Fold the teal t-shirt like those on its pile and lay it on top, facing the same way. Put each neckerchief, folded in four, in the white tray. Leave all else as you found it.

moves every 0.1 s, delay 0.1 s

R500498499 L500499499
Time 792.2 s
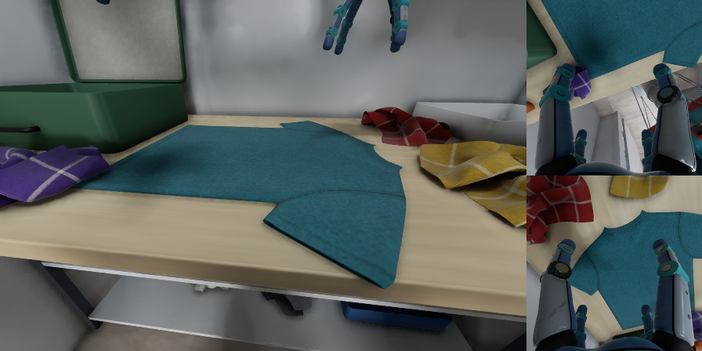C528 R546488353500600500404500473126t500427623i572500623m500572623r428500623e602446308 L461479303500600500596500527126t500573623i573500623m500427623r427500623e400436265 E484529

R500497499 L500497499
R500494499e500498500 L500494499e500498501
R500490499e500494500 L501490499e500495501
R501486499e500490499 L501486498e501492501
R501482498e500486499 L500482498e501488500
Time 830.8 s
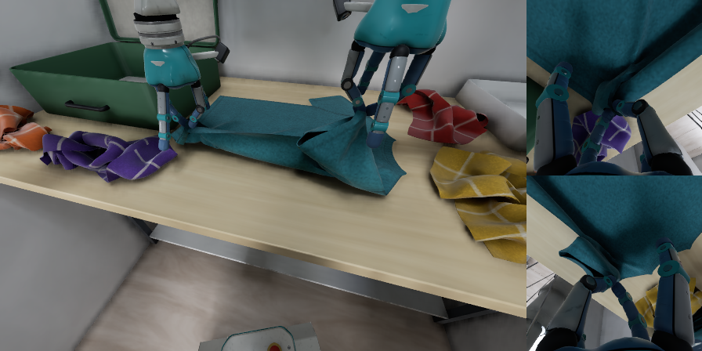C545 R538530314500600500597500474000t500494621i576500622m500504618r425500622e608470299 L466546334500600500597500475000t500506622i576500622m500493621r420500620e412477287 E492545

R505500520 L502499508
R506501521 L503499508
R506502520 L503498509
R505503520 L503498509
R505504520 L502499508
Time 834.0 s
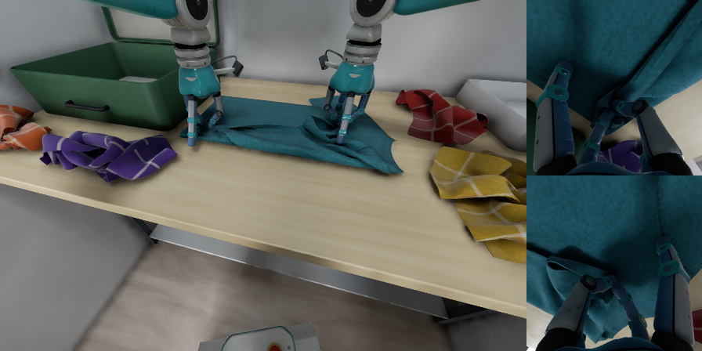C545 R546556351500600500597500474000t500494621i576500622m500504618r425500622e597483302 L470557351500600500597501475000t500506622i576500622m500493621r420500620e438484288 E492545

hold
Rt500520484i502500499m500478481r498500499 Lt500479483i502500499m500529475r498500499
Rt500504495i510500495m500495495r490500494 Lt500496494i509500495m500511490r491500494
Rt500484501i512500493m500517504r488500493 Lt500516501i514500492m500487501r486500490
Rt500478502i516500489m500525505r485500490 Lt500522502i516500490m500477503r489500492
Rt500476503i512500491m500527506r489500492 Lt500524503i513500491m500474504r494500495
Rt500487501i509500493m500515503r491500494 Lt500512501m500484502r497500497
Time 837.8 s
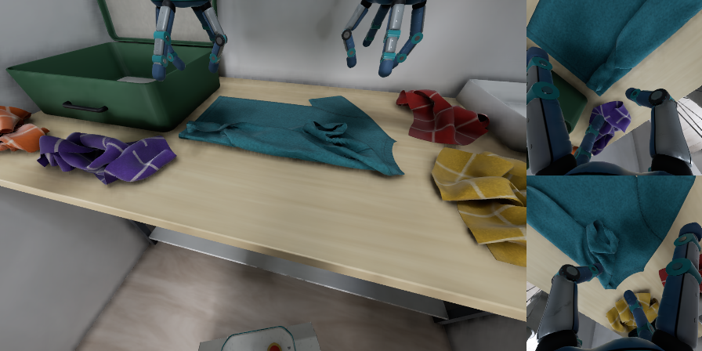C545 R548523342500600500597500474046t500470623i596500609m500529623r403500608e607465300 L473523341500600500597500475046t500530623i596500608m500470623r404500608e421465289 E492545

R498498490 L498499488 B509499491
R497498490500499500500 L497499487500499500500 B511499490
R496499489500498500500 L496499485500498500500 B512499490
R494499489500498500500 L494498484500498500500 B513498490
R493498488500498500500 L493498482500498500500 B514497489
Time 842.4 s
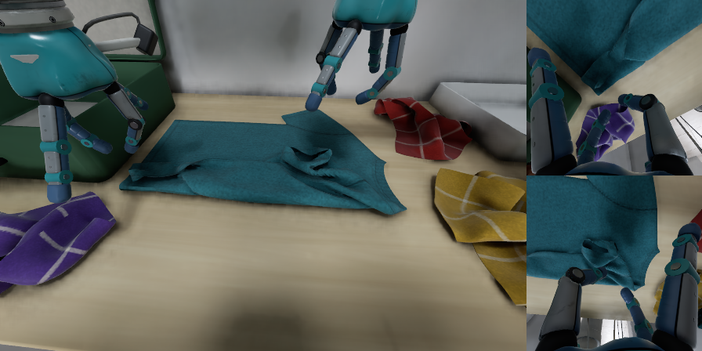C545 R531527320500600500571500429031t500478623i595500609m500522623r405500609e602469303 L452537302500600500600500501019t500517623i595500610m500484623r406500611e385471275 E492545

R499506500500516500500 L497511498500498500500r497500497
R500506499500516500500 L498511499500498500500
R500507499500516500500 L498511499500498500500r497500497
R499508499500517500500 L499511499r497500497
R499508499501517500500 L499512499
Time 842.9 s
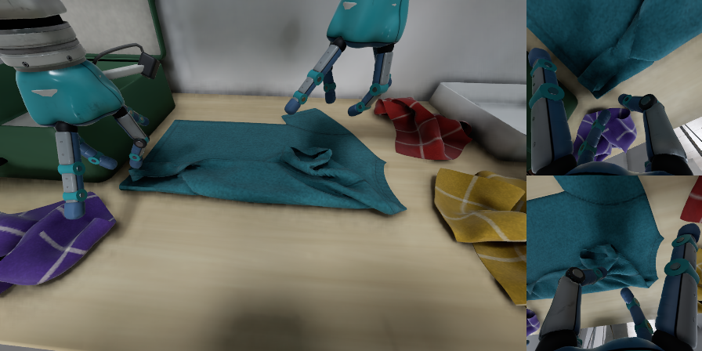C545 R531531320500600500546500411031t500478623i595500610m500522623r404500609e601472303 L450544302500600500600500505020t500517623i595500610m500484623r406500611e385475274 E492545

R500508500501516500500 L499512499
R500509499500516500500 L499512499
R500510499500516500500 L499512499
R500510499500516500500 L500511499
R500513499500515500500 L500510500
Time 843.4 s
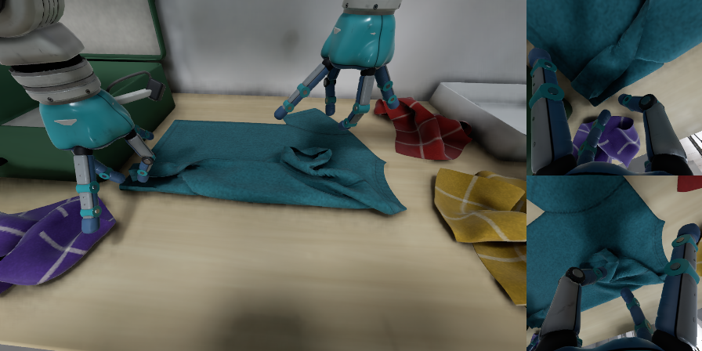C545 R531537320500600500515500401031t500478623i595500610m500522623r404500609e601476302 L449552302500600500600500505020t500517623i595500610m500484623r407500611e385479273 E492545

R500516499500513500500 L500510499
R500514499500510500500 L500508499
R500510500500508500500 L500505499
hold
R500500499 L500499500
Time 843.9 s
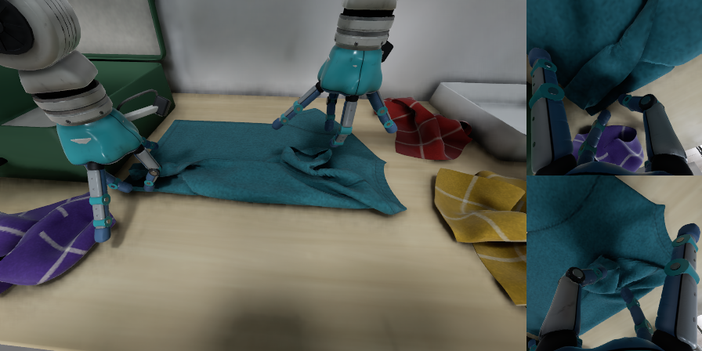C545 R530544320500600499492499400031t500478623i595500610m500522623r404500609e600481302 L449557302500600500600500505019t500517623i595500610m500484623r407500611e386482273 E492545

hold
hold
R501499499 L500498501
R500500499 L500499504
R500501499 L501499507
R500502499 L501499509
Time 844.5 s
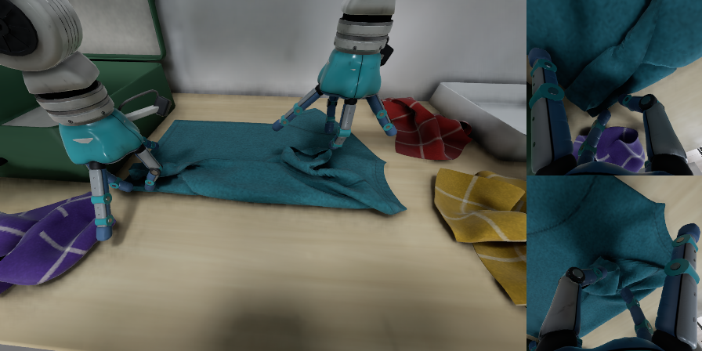C545 R531545320500600499492500400031t500478623i595500610m500522623r404500609e600481302 L449557303500600500600500505019t500517623i595500610m500484623r407500611e386482273 E492545

R501503500 L501499511
R500503499 L501499512
R500503499 L500498512
R500503499 L500498512
R500504499 L501498513
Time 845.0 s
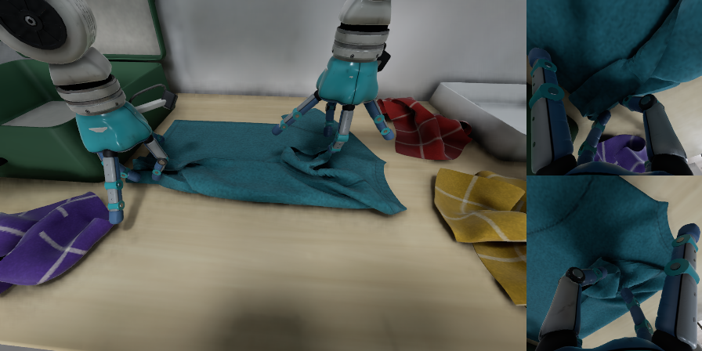C545 R531547320500600500492500400031t500478623i595500610m500522623r404500609e600483301 L450557309500600500600500505019t500517623i595500610m500484623r407500611e389482275 E492545

R500504499 L501497513
R501503500 L501496512
R501503500 L501497512
R501503499 L501497513
R500503499 L501498513500501500500
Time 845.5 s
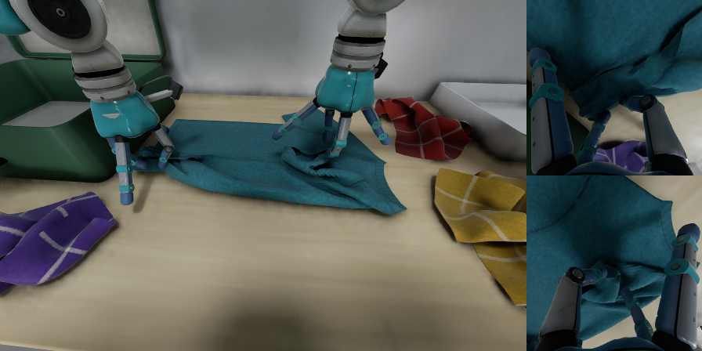C545 R531550320500600499492499400031t500478623i595500610m500522623r404500609e600484301 L450557317500600500600500505019t500517623i595500610m500484623r407500611e393482277 E492545

R500503499 L501498512500503500500
R500503499 L501499512501505500500
R500503499 L501499512501505500500
R500503499 L501499512500505500500
R500503499 L501499511500505500500
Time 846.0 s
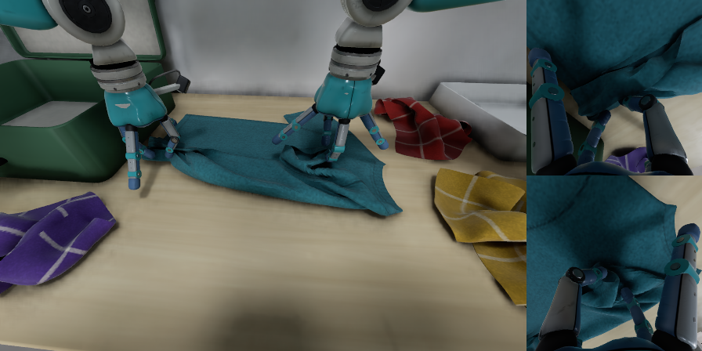C545 R531552320500600499492500400031t500478623i595500610m500522623r404500609e599485301 L451557324500600500600500499019t500517623i595500610m500484623r407500611e397482280 E492545

R500503499 L501499510500504500500
L501499508500503500500
R500500500 L500499505501502500500
hold
R500499499 L499499500
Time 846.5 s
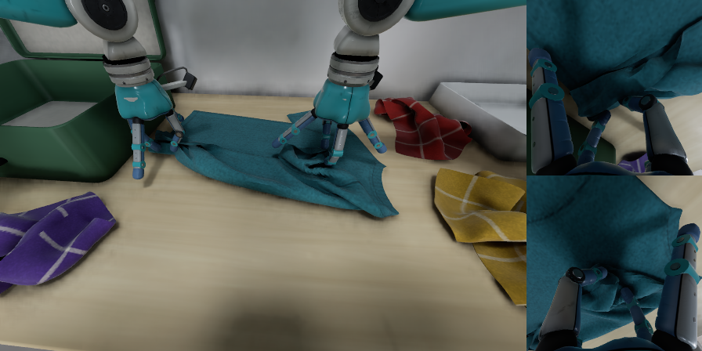C545 R531554320500600499492499400031t500478623i595500610m500522623r404500609e599486301 L451557329500600500600500492019t500517623i595500610m500484623r407500611e400482281 E492545

L500499499500500501500
hold
hold
Rt500504500m500497500 L501499497
R500499499t500505500m500496500 L501499494
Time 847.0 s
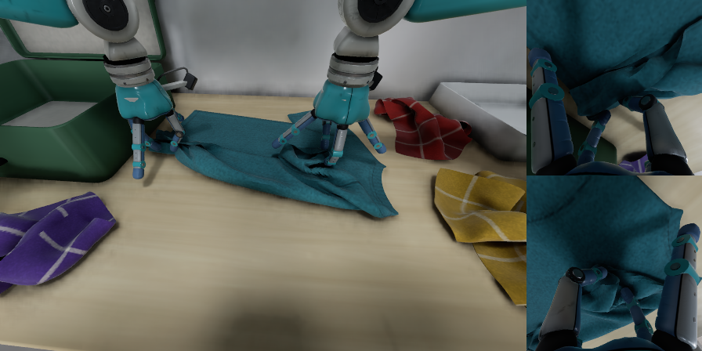C545 R531554320500600499492499400031t500478623i595500610m500522623r404500609e599486301 L451557329500600500600500492019t500517623i595500610m500484623r407500611e400482282 E492545

Rt500505500m500496500 L502498491
Rt500505500m500496500 L503496489
R500499498t500505500m500496500 L503495492500497500500
R500500498t500505500m500496500 L504495496500495500500
Rt500505500m500495500 L505492498500493500500
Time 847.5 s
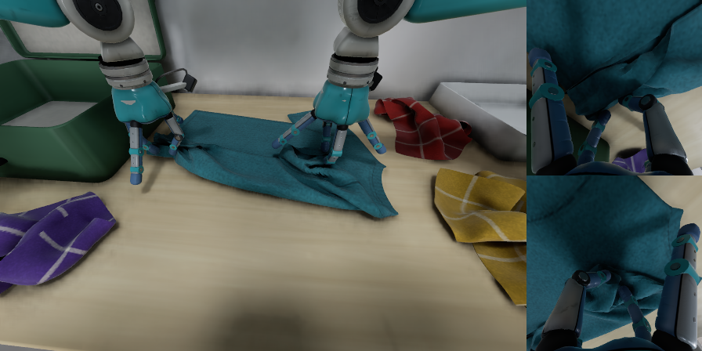C545 R531554320500600499492499400019t500485623i595500610m500517623r404500609e599486301 L452556325500600500600500494019t500517623i595500610m500484623r407500611e399482281 E492545

Rt500505500m500495500 L505490499500491499500
R500499499t500505500m500495500 L505489499500491499500
Rt500505500m500495500 L504488499500491500500
R500499499t500505500m500495500 L505485499500491500500
Rt500505500m500495500 L505483499500491500500
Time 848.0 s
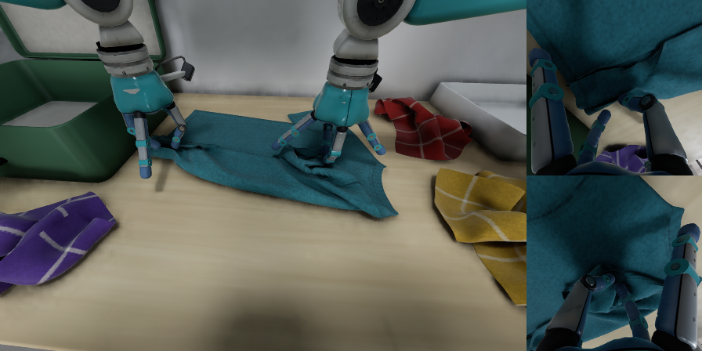C545 R531555320500600499492499400005t500493623i595500610m500511623r404500609e599487300 L455552325500600500600500509019t500517623i595500610m500484623r407500611e399480282 E492545

Rt500505500m500494500 L503484499500491500500
Rt500506499m500493499 L503485499500492500500
Rt500506499m500491501 L503487499500494500500
R500499499t500504498m500490500 L502490499500496500500
Rt500515491i499500500m500477485r501500501 L501494499
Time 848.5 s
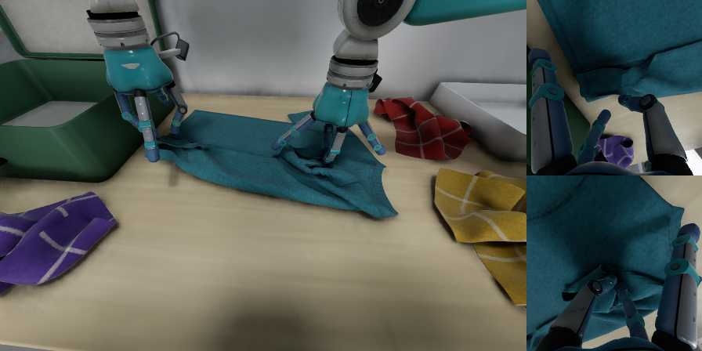C545 R531555320500600499492499400000t500496625i595500610m500509627r404500609e599487300 L457544325500600500597500524019t500517623i595500610m500484623r407500611e399477282 E492545

Rt500524482i497500502m500463469r504500503 L500497499
Rt500530475i495500504m500457456r506500505
Ri496500503r505500504
Ri497500502m500456457r505500504
Rt500525478i498500501r505500504 Lt500501501i501500499m500498501r497500498
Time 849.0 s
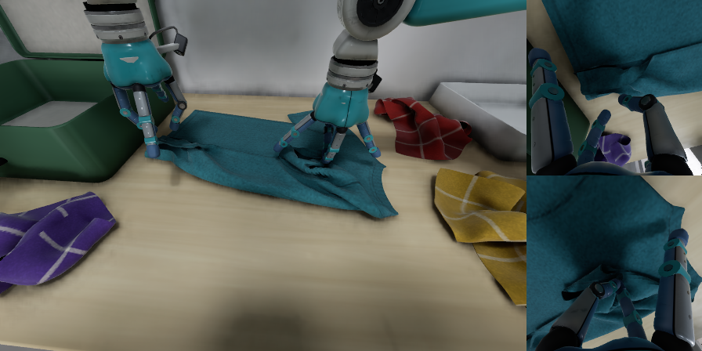C545 R530555320500600499492499400000t500503622i588500615m500507627r409500613e599487300 L457543325500600500597500526019t500517623i595500610m500484623r407500611e399476282 E492545

Ri499500500r506500504 Lt500512504i497500503m500487504r502500501
Lt500532505i488500508m500467505r510500507
Rr503500502 Lt500545501i481500512m500453501r518500511
Ri503500498r504500502 Lt500542496i482500510m500456496r518500510
Rr504500502 Li488500506
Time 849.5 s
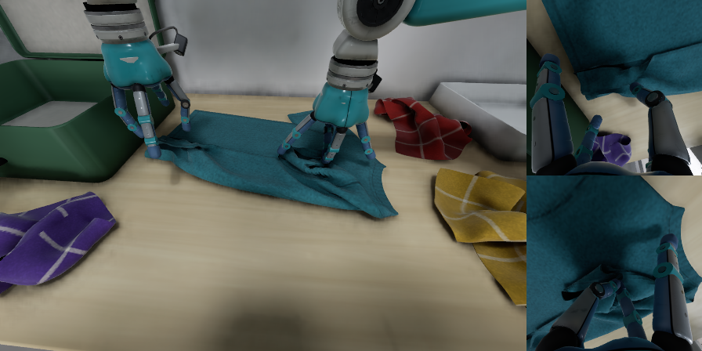C545 R530555320500600499492499400000t500503622i581500620m500507627r416500618e599487300 L457543325500600500597500526077t500546629i585500617m500456629r415500617e399476282 E492545

Lt500512496
Rr504500502
Rr504500502
hold
hold
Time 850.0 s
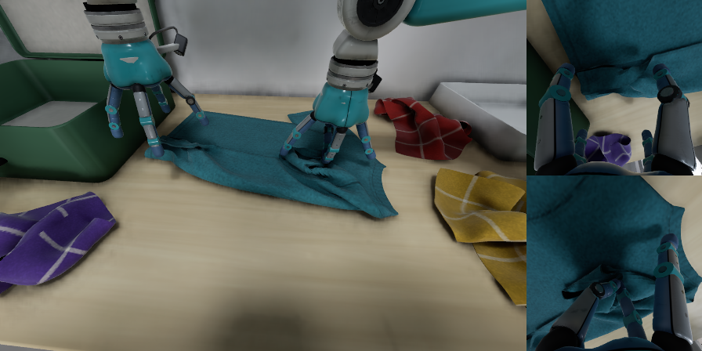C545 R530555320500600499492499400000t500503622i582500620m500507627r421500621e599487300 L457543325500600500597500526126t500573623i573500623m500428623r427500623e399476282 E492545

Rr502500501 Lt500499500i499500500m500501500r502500500
R500498499 L500498499500499500500t500490500i490500500m500509500r510500500
L500498500t500488500i488500500m500512500r513500500
R500497499 L500499500500498500500t500489500i489500500m500511500r512500500
R500497499 L500499500500498500500t500492500i489500500m500511500r511500500
R500497499 L500499500500497500500t500494500i489500500m500511500r512500500
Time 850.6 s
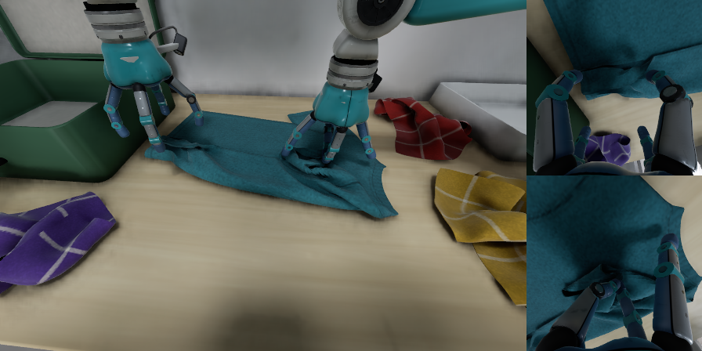C545 R530555319500600499492499400000t500503622i582500619m500507627r424500622e599487300 L457543325500600500596500528108t500561623i561500623m500439624r440500623e399476282 E492545

R500497499 L500498500500497500500t500495500i489500500m500511500r512500500
R500496499 L499499500500497500500t500495500i489500500m500511500r512500500
R500496499 L499499500500497500500t500494500i489500500m500511500r512500500
R500497499 L499499500500497500500t500492500i489500500m500511500r512500500
R500497499 L499499500501497500500t500491500i488500500m500512500r512500500
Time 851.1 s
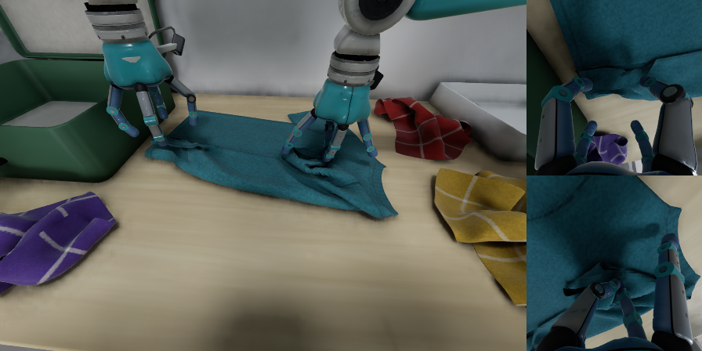C545 R530554319500600499492499400000t500503622i582500619m500507627r424500622e599486301 L457543325500600500594500533083t500552624i545500623m500455624r457500623e399476282 E492545

R500497499 L499499500501497500500t500491500i488500500m500512500r512500500
R500496499t500495501i505500497m500496496r496500498 L499499500500497500500t500490500i487500500m500513500r512500500
Ri508500494r489500494 L499499501500497500500t500488500i487500500m500513500r511500500
R500497499i510500492r486500491 L499499500500497501500t500487500i494500500m500506500r506500500
R500497498t500510494m500477485r489500493 L499499500500497500500t500487500i494500500m500506500r505500500
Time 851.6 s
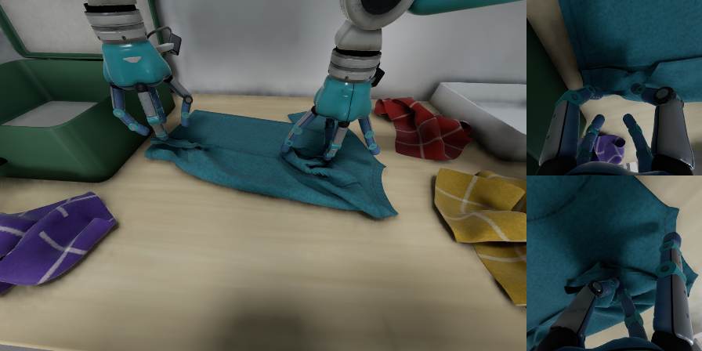C545 R530553319500600500492500400000t500499622i585500618m500508626r420500620e599486301 L456543326500600500592500538051t500537624i528500624m500472624r474500623e399476282 E492545

R500496498t500515489i503500498m500471478r501500500 L499499500500497500500t500496499i494500498m500506498r505500498
Rt500510493i497500502m500477485r506500504 L498499500500496500500t500489495i480500492m500520492r518500492
R500497499t500504497i493500504m500484491r506500504 L498499500500497500500t500497499i497500499m500504499r503500499
R500497499t500500499i493500504m500489494r506500503 L498499500500497500500t500490497i489500495m500511495r511500495
R500497499t500498500i498500501m500493496r505500503 L499500500500497500500t500502503i509500504m500491504r491500504
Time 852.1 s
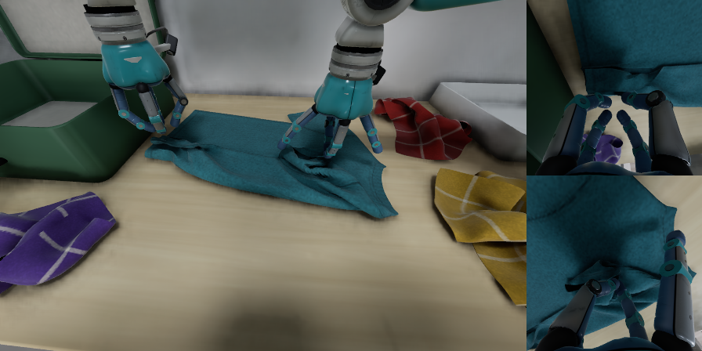C545 R530552319500600499492500400000t500500621i585500618m500507625r416500618e599485301 L455543327500600500590500544020t500521621i513500620m500487620r487500619e399477282 E492545

R501497499r501500500 L499500500500497500500t500499500i501500500m500499500r499500500
R501496499i502500499m500493496r497500498 L499499500500497500500t500503502i509500503m500491503r491500503
Rt500501499i503500498m500493496r495500497 L498499501501497500500t500501501r494500502
R500497499 L498499501501497500500i505500502r495500502
R500497499i502500498r497500498 L498500500500497500500m500497501
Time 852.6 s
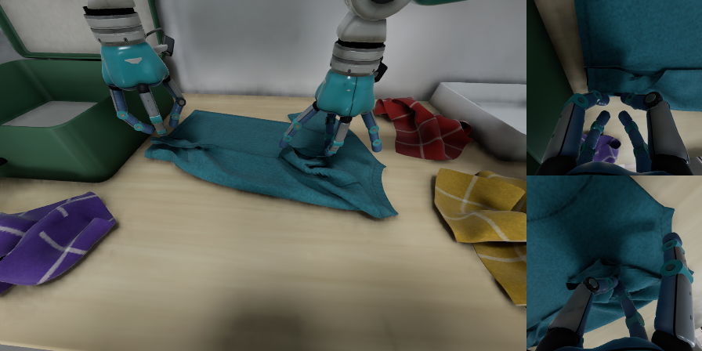C545 R530550319500600500492500400000t500497622i583500618m500506625r417500618e600485301 L454544327500600500587500549027t500522623i519500622m500481622r481500622e399477282 E492545

R500496499t500501499i502500499m500494496r498500499 L498500500500497500500
L498500500500497500500
R500497499 L497500500500497500500
R500497499i501500499m500494497 L497500500500497500500
R500496499i502500499 L498500500500497500500
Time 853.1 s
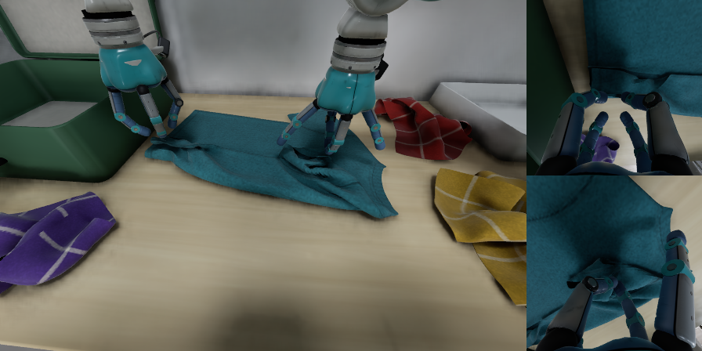C545 R530550319500600499492499400000t500497621i587500616m500506624r414500616e600484301 L453545328500600500584500554030t500522623i522500623m500478623r479500623e398477282 E492545

R500496499i501500499 L498501500500497500500
R500496499t500500499m500494497 L497501500500497500500
Ri501500499 L497501500500497500500
R500497499i499500500 L497501500500497500500
R500497499m500495497 L497502500500497500500
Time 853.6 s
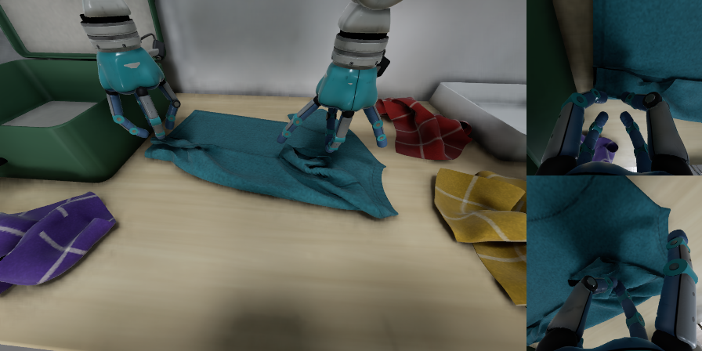C545 R530548319500600499492499400000t500496620i587500615m500506624r414500616e600484301 L452546328500600500581500559030t500522623i522500623m500478623r479500623e398478281 E492545

R500496499t500501500 L496502500500496500500
L496501500
R500497499 L497500500501498500500
L498500500501498500500
L499500499500498500500
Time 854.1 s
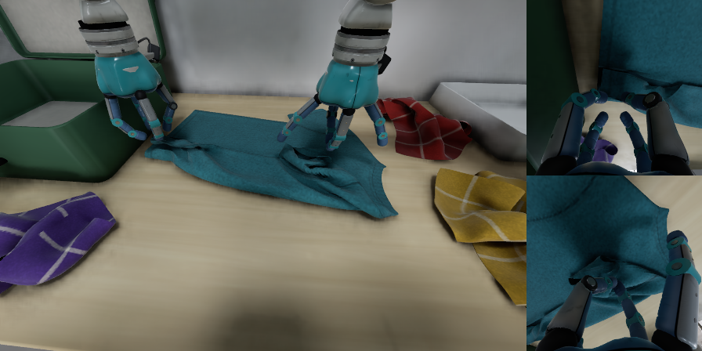C545 R530547319500600499492500400000t500496621i586500616m500506624r414500616e600483301 L450547329500600500577500563030t500522623i522500623m500478623r479500623e397479281 E492545

R500498499
L500499499
hold
hold
R509488498e509489499
R516478498
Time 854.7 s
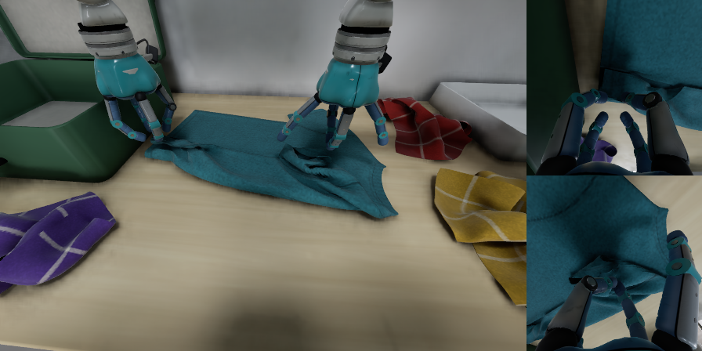C545 R530547319500600499492500400000t500496621i586500616m500506624r414500616e600483301 L449548329500600500576500565030t500522623i522500623m500478623r479500623e397479281 E492545

R512483498
Rt500500499
Rm500496497
hold
R501498499
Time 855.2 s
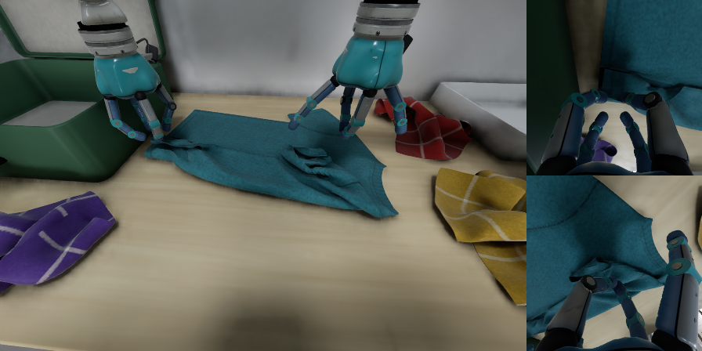C545 R535541318500600500492500400000t500496620i586500616m500506623r414500616e604478300 L449547329500600500576500565030t500522623i522500623m500478623r479500623e397479281 E492545

Rt500491504i498500502m500507503r502500501
Rt500466510i494500504m500528508r506500504
Rt500445507i489500506m500551506r510500506
R500499499t500448500i488500506m500559498r511500506
Rt500463494
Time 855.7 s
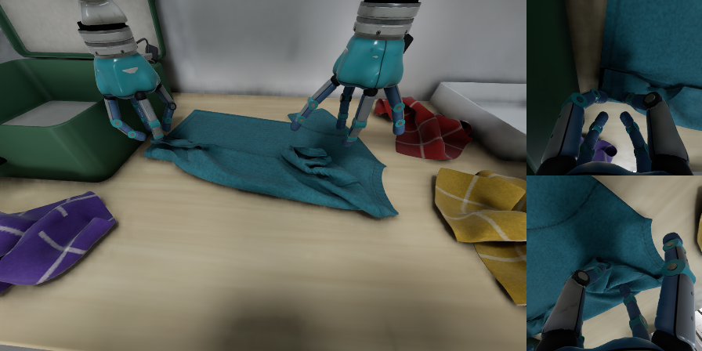C545 R535541318500600499492499400052t500464630i581500619m500530631r419500619e605478300 L449547329500600500576500565030t500522623i522500623m500478623r479500623e397479281 E492545

Rt500480494m500524493r505500502
hold
Rm500504498
Rt500504499i495500500m500497499r504500500
R500499499501499501500t500512500i488500500m500488499r512500500 L500498499501500500500
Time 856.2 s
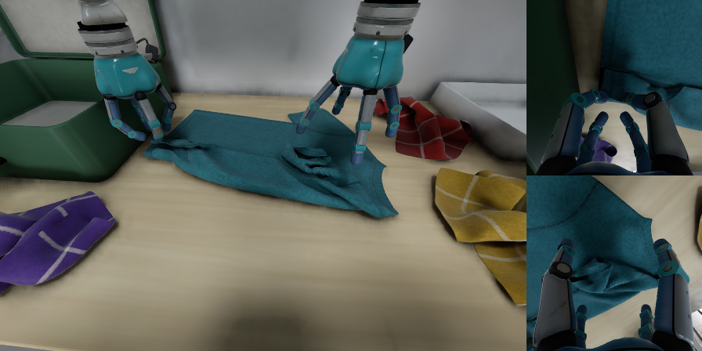C545 R535541318500600499492499400126t500426623i573500623m500573624r427500623e604478300 L449547329500600500576500565030t500522623i522500623m500478623r479500623e397479281 E492545

R501499499i488500500 L500498499502500501500
R501499499501498501500t500511500i489500500m500494498r510500500 L500499499503499501500
R501499499501496502500t500507500i489500500m500492499r510500500 L500498499503498500500
R501499499501496502500t500506500i489500500m500490500r510500500 L499498498504498500500
R502499499502496502500t500505500i489500500m500489500r510500500 L499498498505498500500
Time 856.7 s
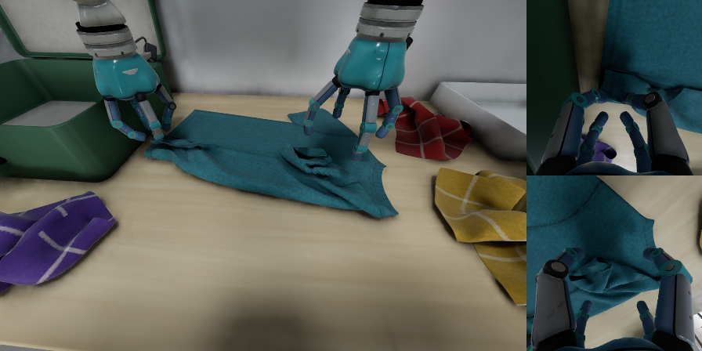C545 R535541318498600501496501400104t500442623i557500623m500559624r442500624e606478299 L449547329500600504575498566030t500522623i522500623m500478623r479500623e396479280 E492545

R501499499502495502500t500506500i489500500m500489500r510500500 L500499498505498500500
R501499499501495502500t500507500i489500500m500489500r510500500 L500499498504498500500
R502499499501496502500t500508500i488500500m500489500r511500500 L499499498504498500500
R502500499502496503500t500508500i488500500m500488500r512500500 L499498498505499500500e496497498
R501500499502495503500t500508500i488500500m500488500r512500500 L500498497505499501500
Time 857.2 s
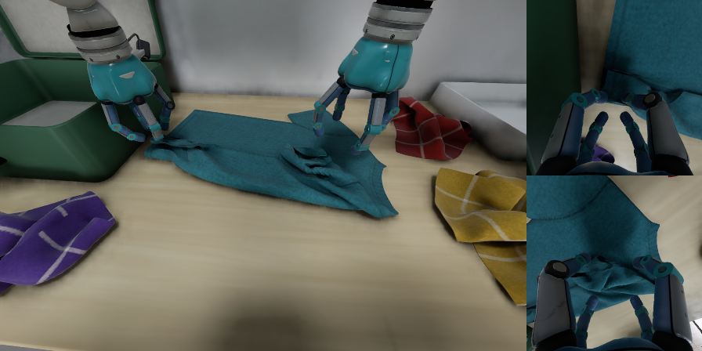C545 R536542318494600503504503400078t500451624i540500623m500543624r457500624e609478298 L449547329499599512573492568030t500522623i522500623m500478623r479500623e393479278 E492545

R502499499501495502500t500509499i487500499m500487499r513500499 L500498498505498501500
R502499499501496502500t500512499i494500499m500487499r513500499 L500499498504498500500
R501499499502496502500t500512500i494500500m500494500r507500500 L499499498504498500500
R501499499502495502500t500512500i496500500m500495500r505500500 L499499498505498500500
R501499499501495503500t500506500i499500500m500499500r502500500 L500499498505498500500
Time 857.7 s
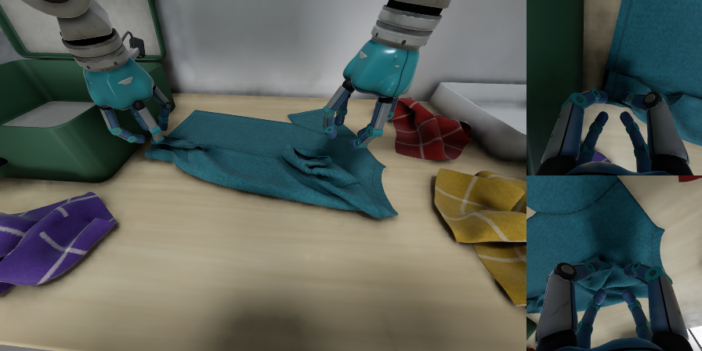C545 R536542318489599505512507401045t500467623i526500623m500526623r475500623e611478296 L449547328498598521571487569030t500522623i522500623m500478623r479500623e391478277 E492545

R501499499501496503500t500506498i487500496m500486495r514500495 L500498498505498500500
R502500499502496502500t500503500i498500500m500498500r501500500 L500498499505498500500
R502500499502495502500t500506498i492500497m500492497r508500497 L500498498504498501500
R502499499501495502500t500513495i484500492m500484492r515500492 L499498498504498501500
R501499499501496502500t500500501i501500500m500501500r499500500 L500498498505498500500
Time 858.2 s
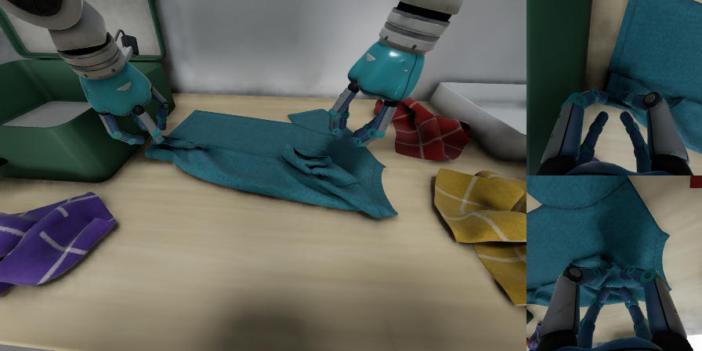C545 R537543318484599507521510403029t500477622i519500622m500519622r482500622e614479294 L448547328497596529568481571030t500522623i522500623m500478623r479500623e389479276 E492545

R501499499502496502500t500497503i509500504m500509504r491500504 L500499498505498500500
R501499499502496502500 L499499498505498500500
R502499499501495503500t500498501 L499499498505499500500
R502500499501495503500 L500499498504499501500
R502500499502496502500i501500500m500501500 L500499498504498501500
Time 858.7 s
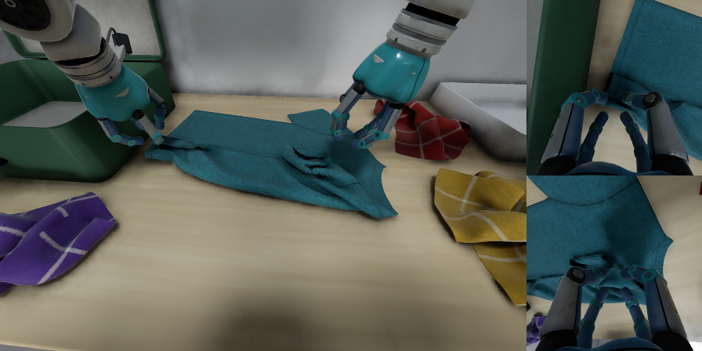C545 R537543318479598508528514405031t500478623i522500623m500522623r479500623e617479292 L448547327496592538566474571030t500522623i522500623m500478623r479500623e387480275 E492545

R501499499502496502500r499500500 L500498498505498500500
R501499499501495502500 L499498498505498500500
R501499499501495502500 L499499498505498500500
R502500499501496502500 L500499498505498501500
R502500499502496503500 L500499499504498501500
